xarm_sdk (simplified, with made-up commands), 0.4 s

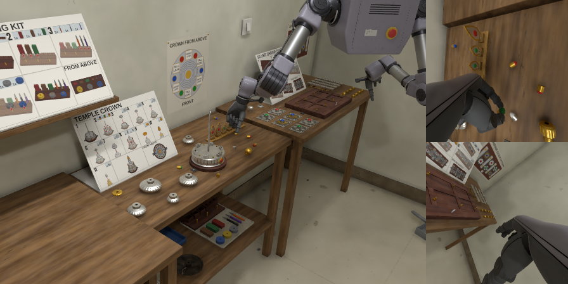R 308 -284 188, 12 -37 -92, 92 -30 25, 96, tips 15 -12 123, 26 105 124, 5 106 125, -16 106 122, -40 102 103. L 138 476 69, -63 25 -73, -77 -12 62, 2, tips 14 -34 124, 21 -56 126, 5 -45 63, -12 -42 56, -28 -39 51. Base. Camera -1541 937 888, 87 -18 -45, -18 -98 5
right.set_servo_cartesian([308.1, -283.5, 187.8, 165.1, 18.0, 67.2])
right.set_gripper_position(850)
right.move_thumb(15.0, -12.1, 123.1)
right.move_index(25.9, 105.4, 124.4)
right.move_middle(5.0, 106.3, 125.3)
right.move_ring(-16.1, 106.2, 121.7)
right.move_little(-39.7, 102.0, 103.2)
left.set_servo_cartesian([137.5, 475.8, 68.6, 139.7, 15.5, -94.1])
left.set_gripper_position(17)
left.move_thumb(13.7, -33.5, 123.9)
left.move_index(21.2, -56.0, 125.9)
left.move_middle(5.0, -44.8, 62.8)
left.move_ring(-11.7, -42.1, 56.1)
left.move_little(-27.6, -39.4, 51.3)
base.move(0.0, 0.0, 0.0)

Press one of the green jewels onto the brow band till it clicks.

right.set_servo_cartesian([308.1, -283.2, 187.8, 165.0, 18.0, 67.2])
right.move_thumb(15.0, -12.0, 123.1)
left.set_servo_cartesian([79.8, 510.5, 82.9, 134.1, -3.7, -115.0])
left.set_gripper_position(0)
left.move_thumb(16.9, -45.9, 120.0)
left.move_index(20.2, -42.9, 120.8)
left.move_middle(5.0, -44.6, 63.3)
left.move_ring(-11.5, -41.9, 56.6)
left.move_little(-27.2, -38.8, 51.6)
